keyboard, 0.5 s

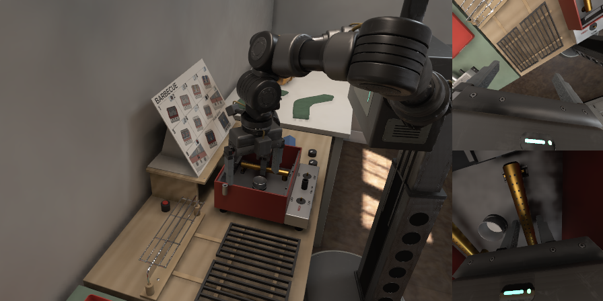R 160 795 1129, 0 100 0, 32 0 95, 36. L 72 501 693, 0 100 0, 92 0 40, 110. Base. Camera 859, 1 53 85, 100 -2 0

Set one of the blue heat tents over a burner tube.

R> d1 r27
